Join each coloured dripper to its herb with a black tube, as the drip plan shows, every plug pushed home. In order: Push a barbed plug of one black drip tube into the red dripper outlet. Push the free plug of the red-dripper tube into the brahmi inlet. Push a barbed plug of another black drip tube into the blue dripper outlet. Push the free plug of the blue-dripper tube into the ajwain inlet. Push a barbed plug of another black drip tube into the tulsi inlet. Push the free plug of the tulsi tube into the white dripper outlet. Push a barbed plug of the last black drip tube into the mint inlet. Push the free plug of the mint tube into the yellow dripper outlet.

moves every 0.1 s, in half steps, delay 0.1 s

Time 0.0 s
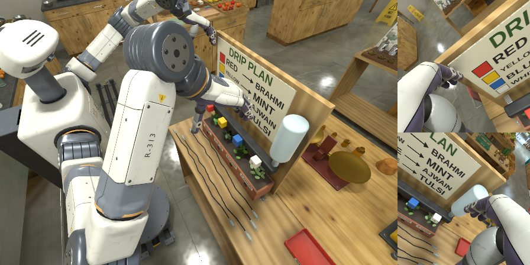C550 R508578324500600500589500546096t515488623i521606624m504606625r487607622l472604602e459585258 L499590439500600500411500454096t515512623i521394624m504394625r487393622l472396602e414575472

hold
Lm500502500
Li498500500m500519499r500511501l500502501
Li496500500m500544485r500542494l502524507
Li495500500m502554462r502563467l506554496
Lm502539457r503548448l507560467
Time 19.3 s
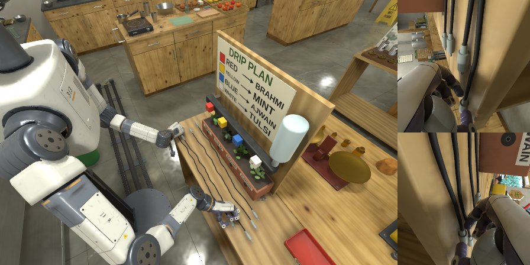C550 R525720302537564433587500549012t517528606i518566608m506544574r490540566l479539560e454637264 L451720438463565567413500451011t517472606i518434608m506456574r490460566l479461560e372662417

hold
R500504498t500505500i500495500 L500502500t500495500i500505500
R502506496 L500504502
Ri501495500 Li501505500
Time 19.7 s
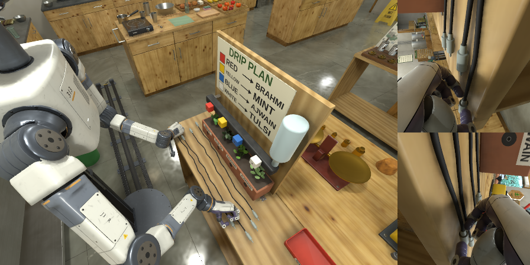C550 R525720302537564433587500549008t517531606i517564608m506544574r490540566l479539560e454638264 L451720438463565567413500451008t517469606i518436608m506456574r490460566l479461560e372662417

Ri501494499 L498504500i501505500
Rt500501500 Li501505500
Rt500501500i501494499 Lt500498500i500505500
Rt500499500i500497500 Lt500497500i500506499
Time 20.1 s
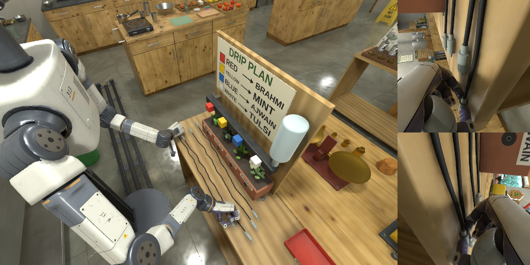C550 R526720302537565433587500549004t517533606i518561608m506544574r490540566l479539560e454638264 L451720438463565567413501451004t517467606i518440608m506457574r490460566l479461560e372662417

Rt501505498i501493497m500500499r500500499l500500499 Lt501498499i501504498m500500499
Rt502512494i503487493m500500497r500500497l500500497 Lt501492495i502510494m500500497r500500498l500500498
Rt502517491i504483489m500500497l501500497 Lt502486491i503515490r500500497
Ri503483489m500500497r500500497 Lt502484491i503516490m500500497r500500497l501500497
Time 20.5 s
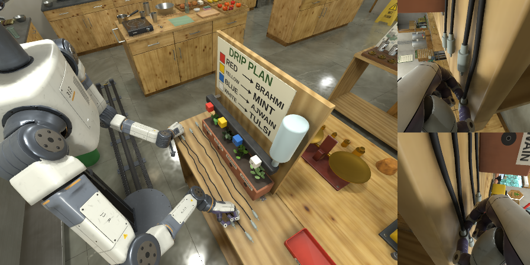C550 R526720301537564433587499549002t518535606i519559608m506544572r490540564l479539558e454638264 L451720438463565567413501451002t517466606i518441608m506456572r490460565l479461559e372662417

Rt502516491m500500497r500500497l501501498 Lt502484491i503517490m500500497r500500497
Rm500500497l500500498 Lm500500497r500500497l501499497
Rm500500497r500500497l500500498 Lm500500497r500500497
Rt502517490m500500497l500500498 Lm500500497r500500497l500500498
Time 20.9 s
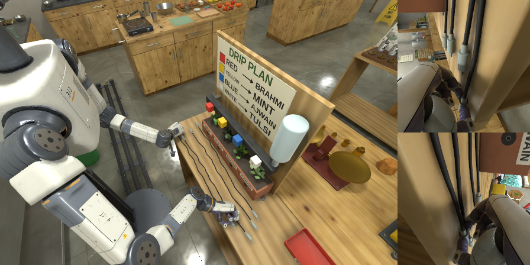C550 R526720301537565433587500549002t518535606i519559608m506544568r491540561l479540555e454638264 L451720438463565567413501451002t518465606i518441608m506456569r490460561l479460555e372662417

R498500498m500500497r500500497l500501498 L498500498t502484491m500500497r500500497l500500498
R494492500 L500494496
R490480503498498500500i504482489m500500497r499501498l500501498 L502478494500502502500m500500497r499499498l500499498
R484466505t501515491i503484490m500501498 L505458490500504500500t502488493i503514492
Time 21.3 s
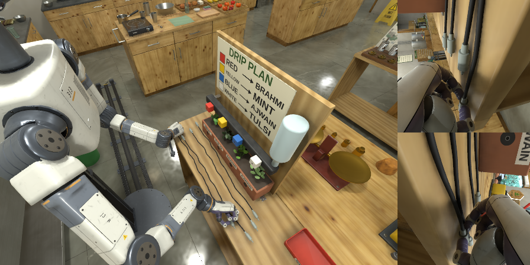C550 R525719302537565433587500549002t518535606i519559608m506544565r491540558l479541553e454637263 L451720438463565567413500451002t518465606i518441608m506456565r491460558l479460553e372662417

R479458510500492500500t501511494i503488493m500501498r500501498l500501498 L509438483500510500500t501492496i502510495m500499498r500499498l500499498
R473462516500484500500t500507496i502491495r500501499 L514422477500520500500t501493496i502509495r500499499
R469468520500476500500m500501499 L518408473502530500500t500493496i502508495m500499499r500498499l500499499e482498527
R466474525500470500500r500502499 L520398470502536500500e487494545
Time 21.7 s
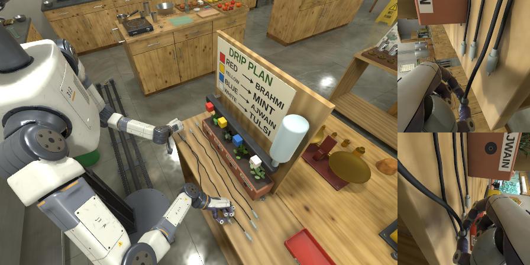C550 R521712304542564436583500555002t518535606i520559608m506545563r490542556l478542551e453634258 L454707434470565570408500460002t518466606i519441608m506455563r490459556l478459551e369662418

R464478531500466500500 L524398470500538500500t500491495i501510494e496492550
R463482541500462500500 L528400472500540500500t501489495i502511494e503492544
R464486557500462500500 L530412476500538500500t501487493i503513492e509494535
R465490573500460500500 L535420479500538500500t501485492i503514491
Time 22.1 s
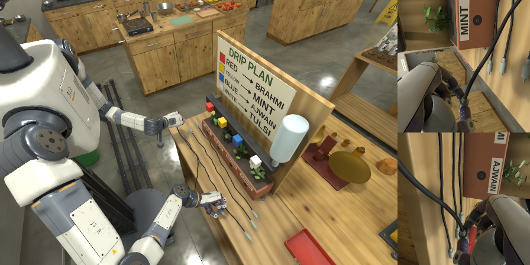C550 R514708311556564448568500573003t518534606i519559608m506545562r490543555l478542550e451630252 L459687428489565576401500486002t518466606i519442608m506455562r490458556l478458550e368661427

R466492587500460500500e509502511 L539428483500536500500t502484491i502516490
R465494593500458500500e513506517 L541432487500534500500t501488494i502512493r500499500
R465492597500458500500e516508521 L543434487500534500500t501493496i502508495
R467494595500458500500e514510523 L543436487500536500500
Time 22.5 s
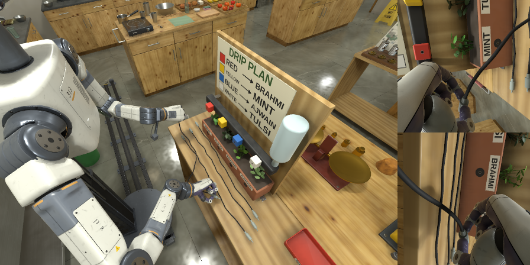C550 R508706329569564465545500589003t518534606i519559608m506545562r490543555l478542550e453630254 L468672425508565576401500510003t518466606i518441608m506455562r490457556l478458550e372659433

R474496588502458500500t501510495i502489494e516506523 L539444485500536500500t501491495i502510494
R485500571500460502500t501511494i502488493 L535456485500536498500t501489495i502511494
R500502554500462502500t501513493i502486492 L529472488500538500500t501487493i502513492
R515504539500462500500t502515492i503485491 L527486488500540500500t501485492i502514491
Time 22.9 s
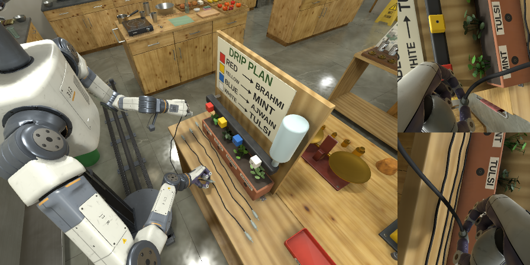C550 R504705346575564485518501598003t518535606i519559608m506545562r490543555l478542550e456631258 L476662422527564572406500534002t518466606i520442608m506455562r490457556l478458550e378657440

R524506528502462500500t502516491i503483489 L523496488500542500500t501484491i501516490
R528508524502462500500t502517490 L523498488498542498500t502483491i502517489
R528508522500462502500 L521498488498542498500
R528508524500462502500 L521498488498542500500
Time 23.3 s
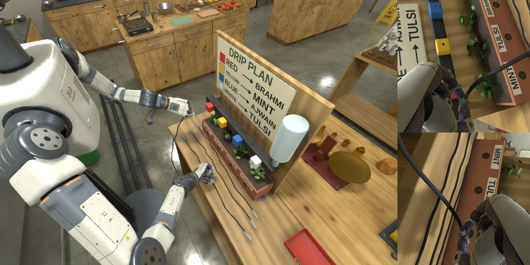C550 R508707353577564505493500600003t518534606i518559609m506545562r490543555l478542550e459629259 L481661419546564562419500559002t517466606i518442608m506455562r490457556l478458550e378652450

R528506524500462500500 L523500490500542500500
R528506524500464500500 L523500490500542500500
R530508524500466502500 L525500492498540500500
R532508524500468502500t501516491i503484490 L528500496498538502500
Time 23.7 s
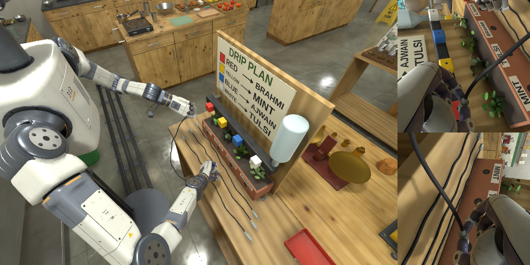C550 R514708358573564524468501595003t518534606i518559609m506545562r490543555l478542550e462629261 L486660416561564547439500580002t518466606i518442608m506455562r490457556l478458550e380645461

R534506522498474504500t501511494i503488493r499500500 L530500502496530504500
R534504520498482506500t501509495i502490494 L531502510496520506500
R533502518498488506500t500507496i499492495e518504533 L529502514496512506500t502485491i504515490
R525502512498492506500e514502525 L523502514496508504500t501486492i503514491
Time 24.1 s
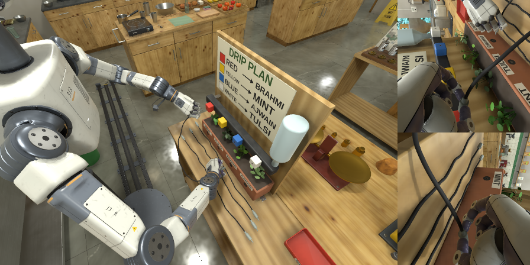C550 R520709363566566535453500588003t517535606i520558609m506545562r490543555l478542550e463631267 L493661416567566534455500589002t518466606i518442608m506455562r490457556l478458550e385637469

R515500507t501508496e511500517 L515500509t501491495i502509494r499500499
R506500502498500502500e507498508 Lt501493496i502508495
hold
R500500500
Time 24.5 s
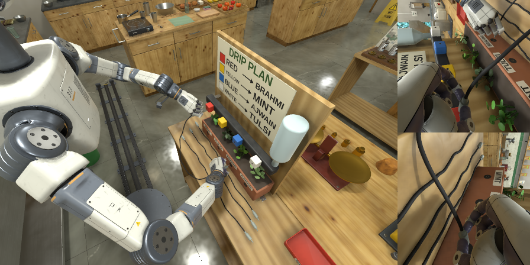C550 R523710364564568536451500587003t517534606i518558608m506545562r490543555l478542550e465632271 L495661418567568531457501590003t518466606i519442608m506455562r490457555l478458550e388634471

hold
hold
hold
hold
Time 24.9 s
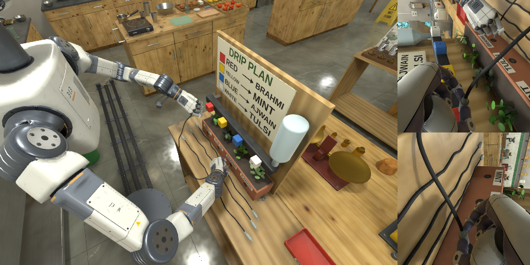C550 R523710364564568536451500587003t517534606i518558608m506545562r490543555l478542550e465632271 L495661418567568531457501590003t518466606i519442608m506455562r489457555l478458550e388634471

L500502500
hold
hold
hold
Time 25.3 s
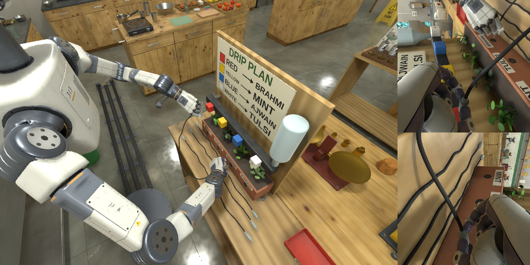C550 R523710364564568536451500587003t517534606i518558608m506545562r490543555l478542550e465632271 L495661418567568531457501590003t518466606i519442608m506455562r489457555l478458550e388634471

R506500504498500502500 L504500502
R513498507496500504500 L508498503
R517498509 L508498503
R517500509 L506498502
R512500505500500502500 L508500503
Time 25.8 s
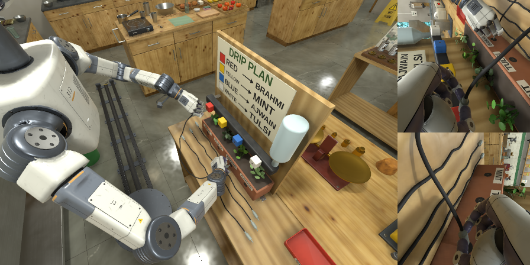C550 R525710365562570535451500587003t517534606i518558608m506545562r490543555l478542550e468630273 L496661418566568531457501590003t518466606i519442608m506455562r489457555l478458550e389634471

R510498503 L512498505
R508498503t500510495i502490494 L513500507
Rt500512494i503488493 L510500505
Rt500514493i503487492 L506502506
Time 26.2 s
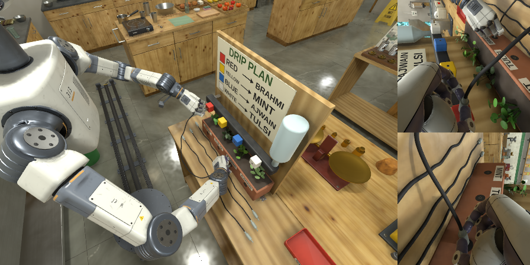C550 R526710366562571535451500587003t518534606i518558608m506545562r490543555l478542550e468631274 L498661419567568531457501590003t518466606i519442608m506455562r489457555l478458550e390633471

Rt500515492i501486491 Lt499491496i501509495r500500501
Rt501517490i500485490 Lt500489495i502511494
Rt502518490i502484490 Lt500487494i502513493
Lt500485492i502514491
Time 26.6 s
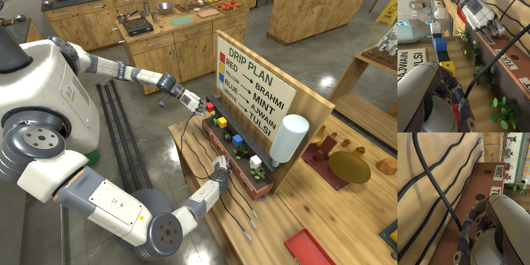C550 R526710366562571535451500587003t517534606i520558608m506545562r490543555l478542550e468631275 L498661419567568531457501590003t519466606i519442608m506455562r490457556l478458550e390633472

Ri503483489 Lt500484491i501515490
L504502502500500502500t501483490i502516489
hold
L504500504t503478487i504520486m500500501
